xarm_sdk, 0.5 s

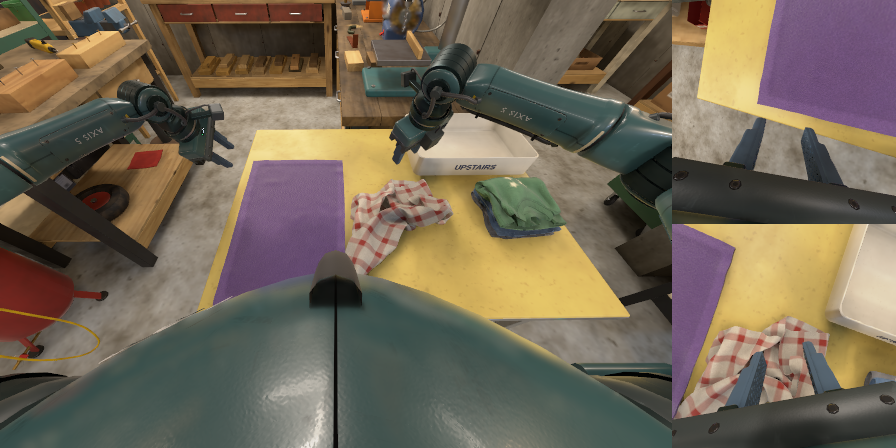R 558 -168 979, 35 1 -94, 52 -83 19, 44. L 609 289 935, 42 -25 -87, -90 -1 -44, 43. Base. Head 0 54. Camera 102 0 1323, 58 0 -81, 0 -100 0
right.set_servo_cartesian([557.8, -167.8, 978.9, 168.4, -17.3, 35.5])
right.set_gripper_position(337)
left.set_servo_cartesian([608.5, 289.1, 935.2, -153.4, -13.3, -96.2])
left.set_gripper_position(330)
base.move(0.0, 0.0, 0.0)
head.move(0.0, 54.3)

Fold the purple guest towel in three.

right.set_servo_cartesian([591.2, -122.7, 979.1, 164.4, -16.6, 55.4])
left.set_servo_cartesian([627.7, 284.4, 929.3, -154.6, -13.5, -95.9])
base.move(0.0, -0.1, 0.0)
